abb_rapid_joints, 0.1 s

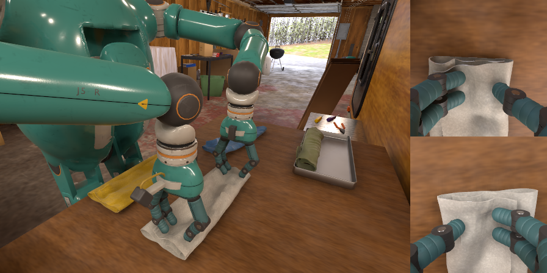R joints 73 53 -75 102 78 -78 -114, 437 -166 825, -1 0 -100, -100 1 1, 28, tips 0 -23 145, 12 22 147, -12 22 146. L joints 84 39 -84 95 -99 75 74, 439 64 826, 0 -1 -100, 100 0 0, 28, tips 0 23 146, 12 -22 147, -12 -22 147. Torso joints 481. Base. Camera 624 -394 1138, -47 78 -41, 85 53 3
T_ROB_R: MoveAbsJ [73.3,52.8,-75.2,102.0,78.1,-78.4,-114.4], vmax, fine, tool0;
T_ROB_R: g_MoveTo 27.9;
T_ROB_R: Set_thumb [0.0,-23.0,145.4];
T_ROB_R: Set_index [11.5,22.0,146.6];
T_ROB_R: Set_middle [-11.5,21.9,146.5];
T_ROB_L: MoveAbsJ [83.6,38.8,-84.1,95.0,-99.0,74.8,74.4], vmax, fine, tool0;
T_ROB_L: g_MoveTo 27.8;
T_ROB_L: Set_thumb [0.0,23.2,145.6];
T_ROB_L: Set_index [11.5,-21.7,146.8];
T_ROB_L: Set_middle [-11.5,-21.7,146.7];
Set_torso [480.8];
Set_base [0.0,0.0,0.0];

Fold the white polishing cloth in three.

T_ROB_R: MoveAbsJ [72.8,52.6,-75.4,102.1,77.5,-78.1,-114.1], vmax, fine, tool0;
T_ROB_R: g_MoveTo 27.7;
T_ROB_R: Set_thumb [0.0,-22.9,145.5];
T_ROB_R: Set_index [11.5,21.9,146.7];
T_ROB_R: Set_middle [-11.5,21.8,146.5];
T_ROB_L: MoveAbsJ [83.1,38.6,-84.5,95.1,-99.8,74.3,74.6], vmax, fine, tool0;
T_ROB_L: g_MoveTo 27.7;
T_ROB_L: Set_thumb [0.0,23.1,145.6];
T_ROB_L: Set_index [11.5,-21.6,146.8];
T_ROB_L: Set_middle [-11.5,-21.6,146.8];
Set_base [-0.2,0.0,0.0];
